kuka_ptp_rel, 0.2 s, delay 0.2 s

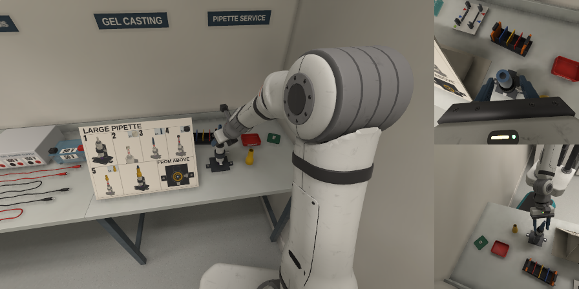R joints -17 17 117 45 18 117, 588 210 159, 44 36 -82, 64 -77 0, 57. Torso joints 432. Camera 7 159 670, 73 8 -67, 11 -99 0

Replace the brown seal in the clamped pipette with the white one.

PTP_REL {A1 -0.01, A2 0.04, A3 -0.02, A4 0.05, A5 -0.02, A6 -0.05}
GRIP(16.6)
